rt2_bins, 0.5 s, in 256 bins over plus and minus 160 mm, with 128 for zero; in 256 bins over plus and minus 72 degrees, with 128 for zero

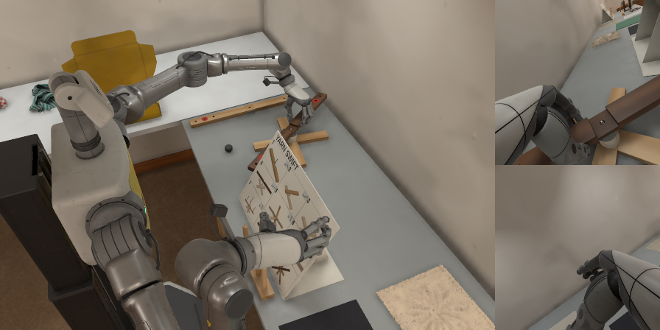R 422 -369 456, 53 73 -43, 81 -59 0, 104, tips 9 -10 133, 25 112 135, 7 113 135, -11 113 131. L 763 358 81, -11 -15 -98, -58 82 -6, 34, tips 14 -24 134, 24 -74 136, 6 -74 135, -11 -74 131. Base. Camera 193 -866 1125, 20 70 -69, 94 -33 -6

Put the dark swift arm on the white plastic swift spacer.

0 128 128 128 128 128 128 0 128 128 128 128 128 128 128 128 128 128 128 128 128 128 118 128 128 128 209 128 128 128 128 128 128 128 128 128 128 128 128 128 128 128
